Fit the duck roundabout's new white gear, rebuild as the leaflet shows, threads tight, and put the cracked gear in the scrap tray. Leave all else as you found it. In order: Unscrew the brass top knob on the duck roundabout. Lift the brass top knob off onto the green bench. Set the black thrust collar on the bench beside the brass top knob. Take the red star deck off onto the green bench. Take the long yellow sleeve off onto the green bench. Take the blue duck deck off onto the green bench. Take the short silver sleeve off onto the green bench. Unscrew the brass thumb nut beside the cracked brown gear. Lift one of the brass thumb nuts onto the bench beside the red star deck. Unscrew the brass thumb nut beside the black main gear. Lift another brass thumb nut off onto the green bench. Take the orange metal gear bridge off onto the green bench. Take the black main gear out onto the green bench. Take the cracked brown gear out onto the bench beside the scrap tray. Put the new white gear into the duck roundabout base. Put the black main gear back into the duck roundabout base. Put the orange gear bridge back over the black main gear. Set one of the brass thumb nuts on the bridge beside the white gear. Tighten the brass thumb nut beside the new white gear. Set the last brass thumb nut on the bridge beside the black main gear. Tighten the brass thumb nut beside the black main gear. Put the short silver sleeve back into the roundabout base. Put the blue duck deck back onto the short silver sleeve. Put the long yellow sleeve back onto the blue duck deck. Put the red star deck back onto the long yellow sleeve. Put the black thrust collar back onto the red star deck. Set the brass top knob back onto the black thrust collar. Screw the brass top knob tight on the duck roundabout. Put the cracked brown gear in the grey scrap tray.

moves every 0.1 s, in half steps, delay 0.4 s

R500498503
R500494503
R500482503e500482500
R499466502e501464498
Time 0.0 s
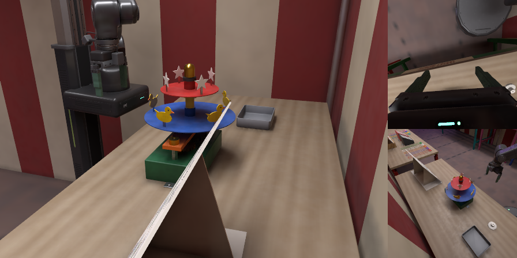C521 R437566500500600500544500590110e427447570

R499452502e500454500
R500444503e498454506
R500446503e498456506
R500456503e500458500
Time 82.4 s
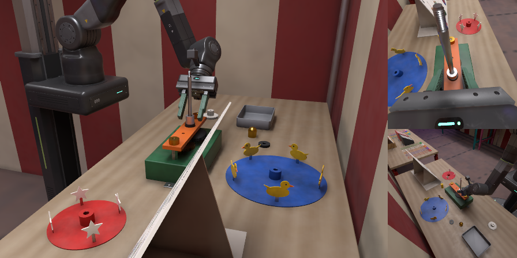C521 R498575459478567429404500529046e475456521

R499500502500500500460
R497498500500500500460
hold
hold
R499498502
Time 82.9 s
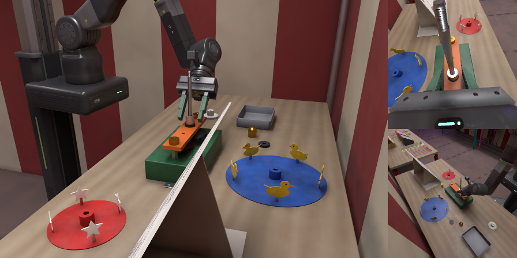C521 R499575459478567429404500529029e475456521

R499494502
R499486502
R499472502
R499456502
R499434502
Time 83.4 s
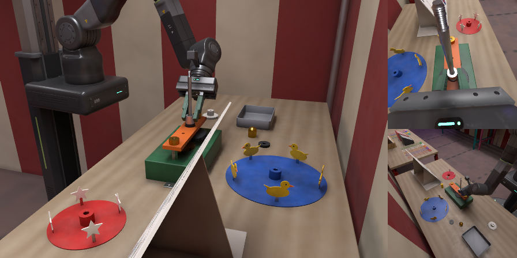C521 R498575459478567429404500529022e475455521

R499418502
R499408502
R499404502
R499406502
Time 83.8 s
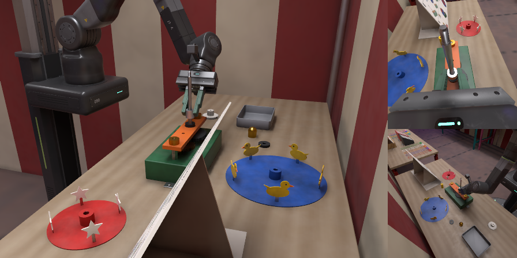C521 R498568459478567429404500529022e470449524

R498412503
R499430502
R497450500
R498474499
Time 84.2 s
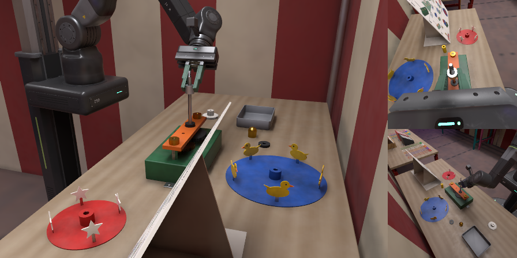C521 R498549459478567429404500529022e459439529

R497490500
hold
hold
R484500518500498500500
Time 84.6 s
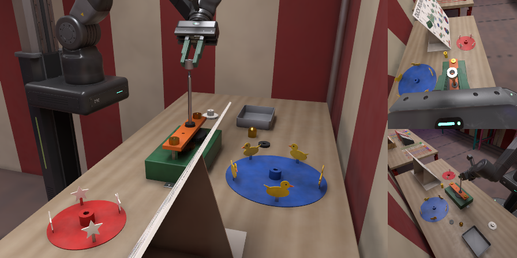C521 R498536459478567429404500529022e453434532

R471508533
R463530543498504499500
R463556543500514500500
R463578543499522502500
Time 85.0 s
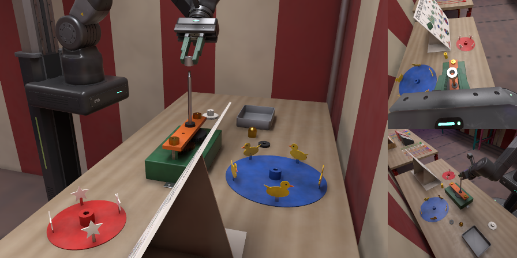C521 R498536459478567429404500529022e452433533

R461588546498526503500
R459592549496526502500
R459592549497526500500
R457592551500526500500
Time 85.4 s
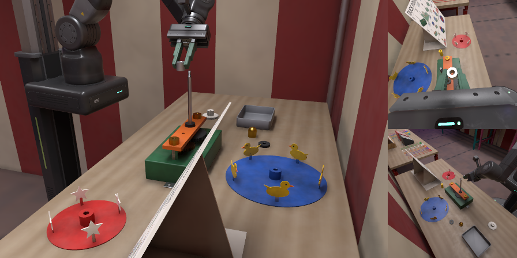C521 R491544468474567430406500535022e457436535

R459592552500524500500
R461590556500520500500
R462588561503516500500
R464586565505514496500
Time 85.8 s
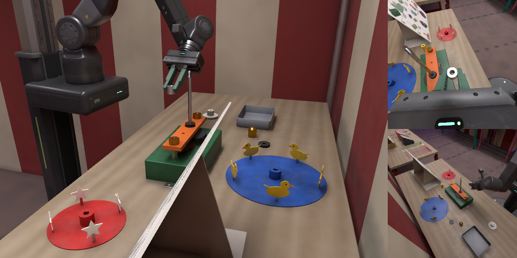C521 R483564478460564434415500552022e471447535

R468582561505512496500
R478574543504508498500
R488564523
R493548510501502498500
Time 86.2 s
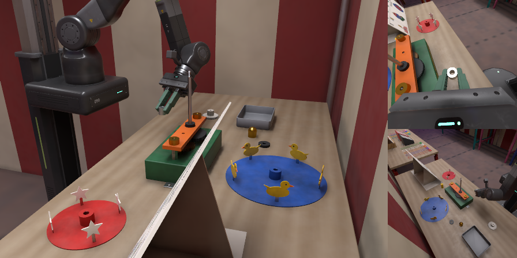C521 R474583490452564441423500563022e483459540

R498534503
R500518500501500498500
hold
hold
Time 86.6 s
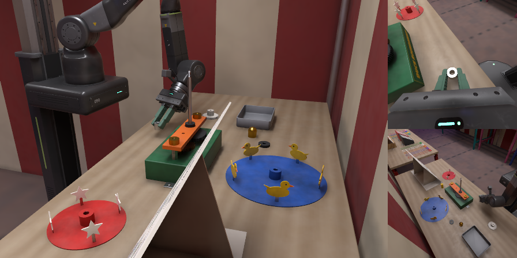C521 R471598498450566444426500567022e491471542

R498498499500500500524
hold
hold
hold
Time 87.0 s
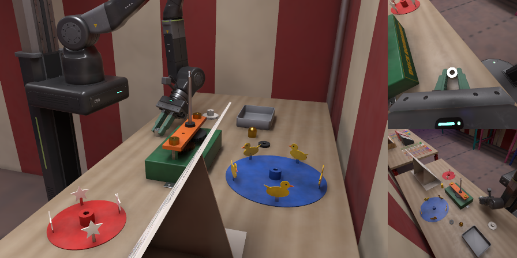C521 R471602498450567445426500567022e492473542

R497500500
hold
R497496500
R497474500
R498454499501500498500
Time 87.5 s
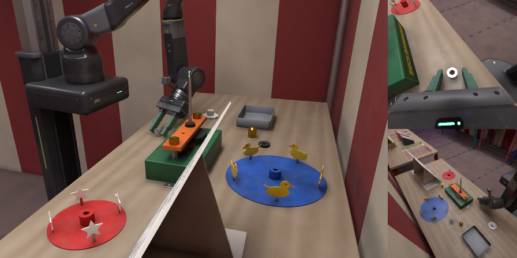C521 R471602498450567445426500567046e492473542

R497444488504506495500
R494444471508512493496
R493450452512518487500
R491456441515524484500
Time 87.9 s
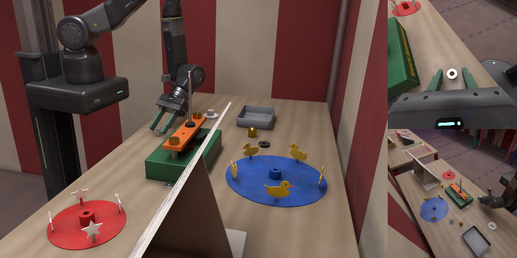C521 R471597498450567445426500567046e490468542

R489458434516528482500
R493460432515528479500
R494464434514528478500
R497468433511528478500
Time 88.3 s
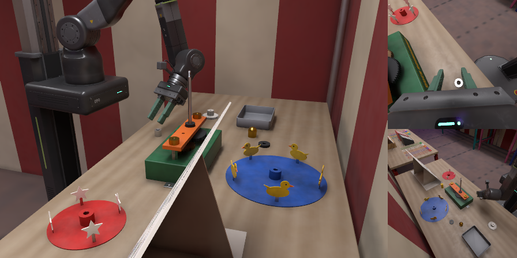C521 R469586489450575457435500576042e478455532

R501472431511528478500
R502476430509528477500
R505480429507530478500
R510484430507530478500
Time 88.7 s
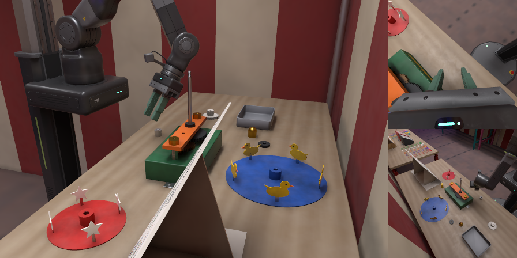C521 R469579475456586476452500588042e465447519

R517486430507528478500
R523488432505528476500
R529488434502530477500
R535488436501532478500
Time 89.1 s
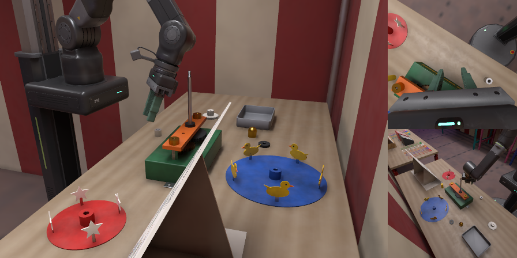C521 R470575460468594490473500596042e457445509

R542488439501532478500
R548490441498530479500
R550492443497530480500
R548496449499528482500
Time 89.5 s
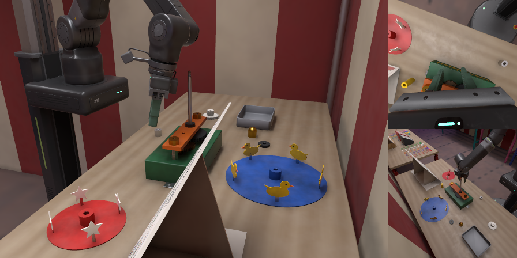C521 R476572445483598499495500600042e453448501

R533510465498520486500
R516526485498510493500
R507536498
R502536501
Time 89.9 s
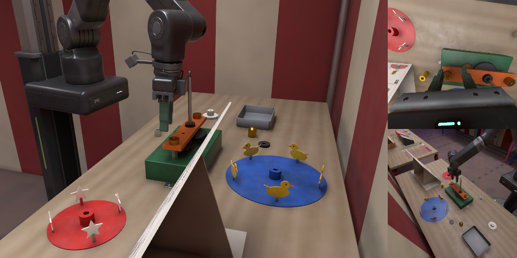C521 R487571433497600501517500599042e453453494

R499522502
R498506503
hold
hold
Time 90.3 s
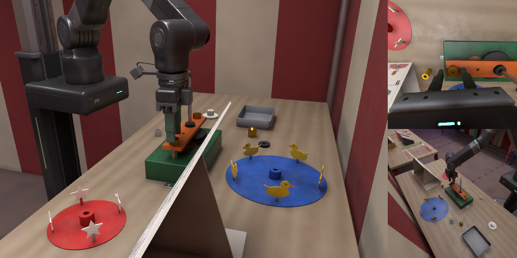C521 R489578430500600500521500598042e456458491

hold
hold
hold
R499498504
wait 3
R499500502500514500500
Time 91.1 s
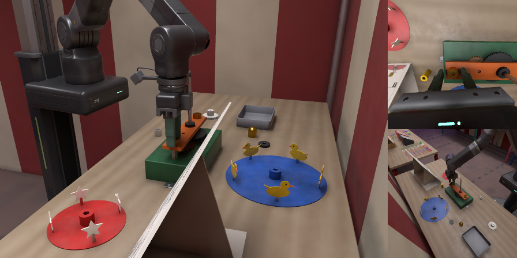C521 R489579430500600500521500598042e456458491

R499500502500528500500
R499500502500534500500
R502498501498532499500
R500498503498520499500
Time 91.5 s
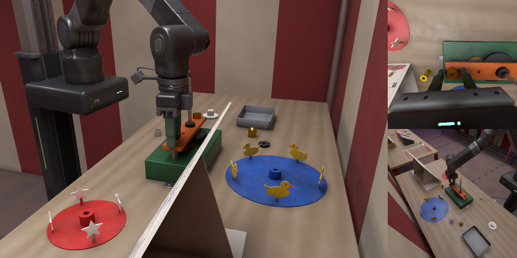C521 R489579431500600500525500597042e456458491

hold
R499498502
R499498502500500500460
R499498502500500500460
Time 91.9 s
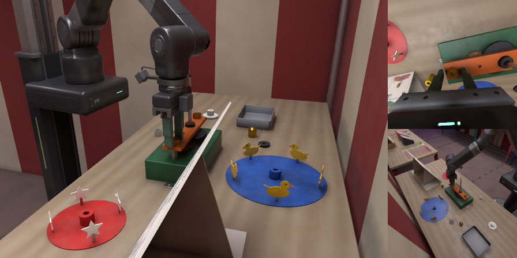C521 R489579430500600499544501590042e456458491

R499498502500500500460
R499498502500500500473
R499498502500494500500
R499498502500458500500
R499498502500420500500
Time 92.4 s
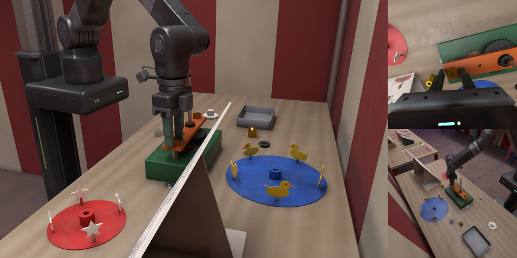C521 R489579430500600500545500589025e456458491

R499498502500402500500
R499498502500400500500
R499498502500400500500
R499498502500400500500
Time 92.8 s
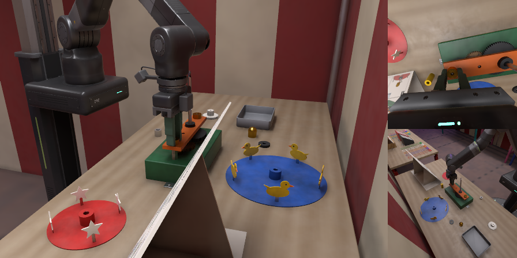C521 R489579430500600500526500597025e456458491

R499498502500400500500
R499498502500400500500
R499498502500398500500
R499498502499398502500
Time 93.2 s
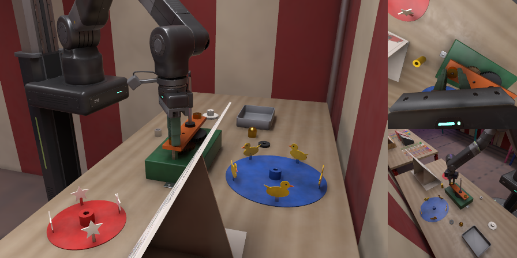C521 R489579431500600500454500589025e456458491

R499498502499400502500
R500498500500400500500
R500498500500398500500
R500498500500406500500
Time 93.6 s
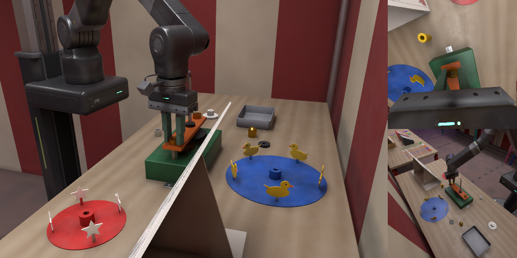C521 R489579431500600500406500535025e456458491

R500498500498440499500
hold
hold
R500498500500500500500
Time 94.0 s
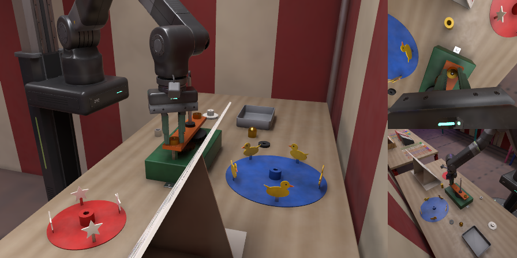C521 R489579431500600500407500463025e456458491

hold
hold
R500498500498502499514
hold
hold
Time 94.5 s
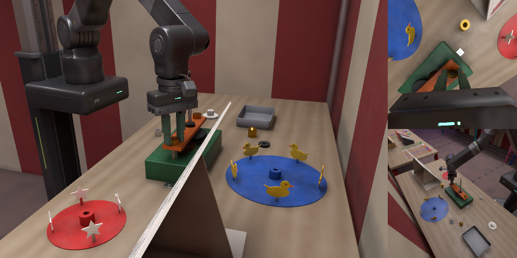C521 R489579431500600500416500446025e456458491

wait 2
R499498504500500500500
R499498504500508500500
R500498503500546500500
R499498502500588500500
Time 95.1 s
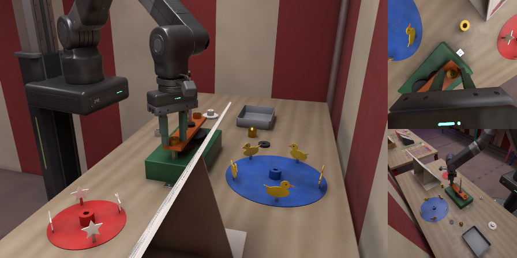C521 R489579430501600500415500447039e456458491

R499498502500610500500
R499498502500614500500
R499498502500614500500
R499498502500614500500
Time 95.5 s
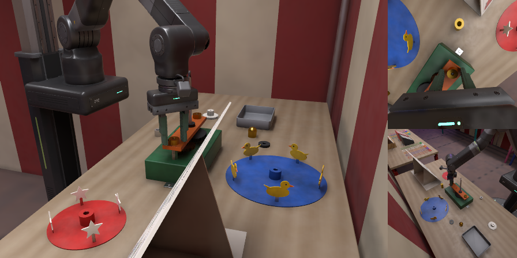C521 R489579430500600500403500477039e456458491

R500498503500614500500
R500498503500612500500
R498498503500612500500
R498498503500614500500
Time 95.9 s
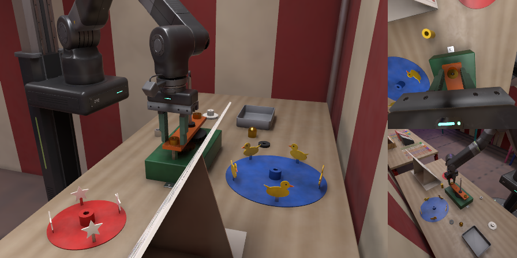C521 R489579430500600500418500557039e456458491

R499498502500614500500
R500498503500614500500
R500498503500614500500
R499498502500614500500
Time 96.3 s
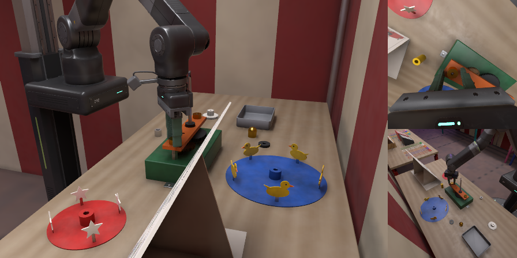C521 R489579430500600500487500599039e456458491

R499498502500614500500
R499498502500614500500
R500498503500612500500
R499498502498612499500
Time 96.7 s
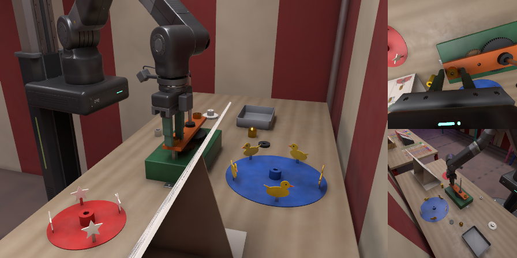C521 R489579430500600500565500576039e456458491

R499498502498614499500
R498498503501614498500
R498498503501614498500
R499498502500614500500
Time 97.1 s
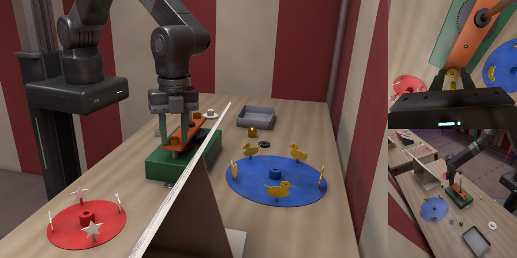C521 R489579430500600500600500504039e456458491

R500498503500614500500
R500498503500614500500
R499498502500614500500
R499498502500614500500
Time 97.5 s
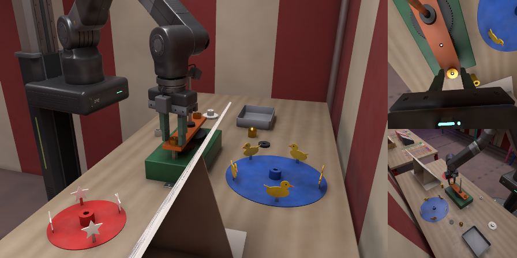C521 R489579430500600500569500428039e456458491

R500498503498612499500
R500498503498606499500
R499498502500568500500
hold
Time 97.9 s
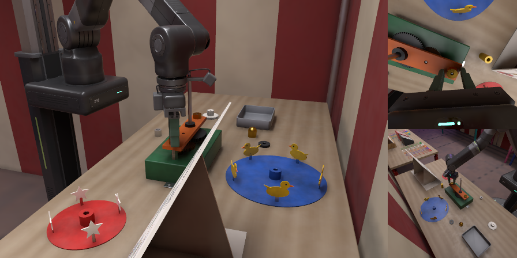C521 R489579430500600500493500400039e456458491

hold
hold
R499498504500500500462
hold
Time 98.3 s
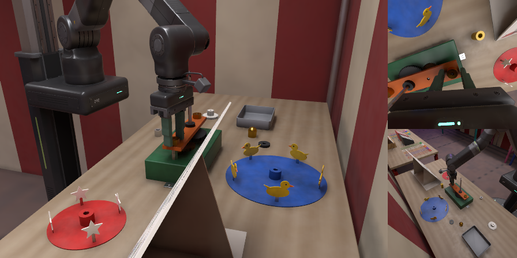C521 R489579430500600500445500416039e456458491

hold
hold
hold
hold
R499498502500474500500
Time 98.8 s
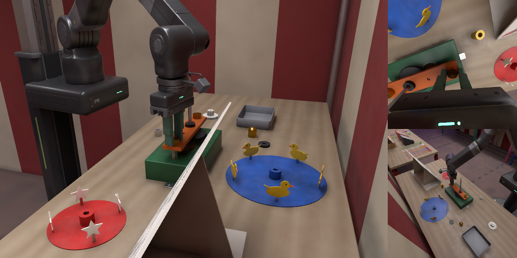C521 R489579430500600500445500416024e456458491

R499498502500430500500
R499498502498398499500
R500496503498388499500
R500496503499388502500
R499496502499386502500
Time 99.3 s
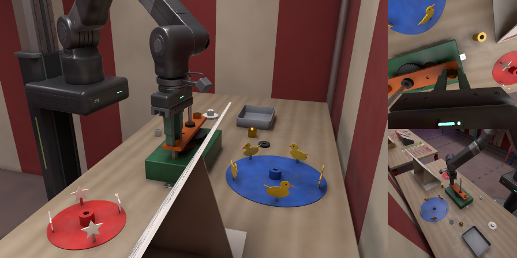C521 R489579430500600500466500406024e456458491

R499496502500386500500
R499496502500386500500
R499496502500386500500
R500496503500386500500
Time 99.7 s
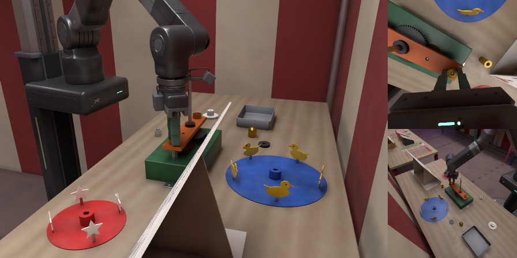C521 R489579430500600500546500411024e456458491

R500496503500386500500
R500496503500386500500
R500494503500386500500
R499494502500386500500
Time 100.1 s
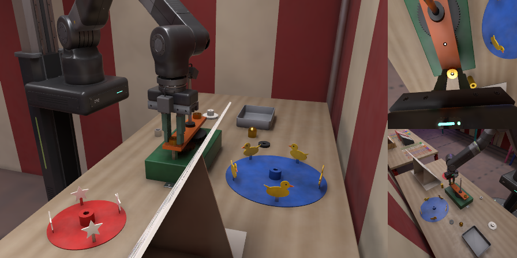C521 R489579431500600500597500475024e456458491

R499494502500388500500
R499494502500388500500
R500494503500386500500
R500494503500386500500
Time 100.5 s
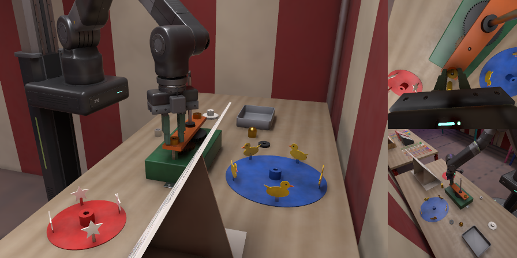C521 R489579431500600500583500555024e456458491

R500494503500386500500
R500494503500386500500
R500494503500386500500
R500494503500386500500
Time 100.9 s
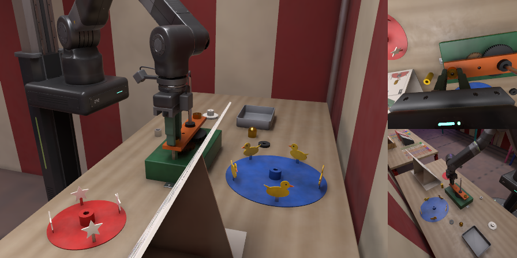C521 R489579430500600500516500599024e456458491

R500492503500386500500
R500492503500386500500
R500492503500386500500
R500492503500386500500
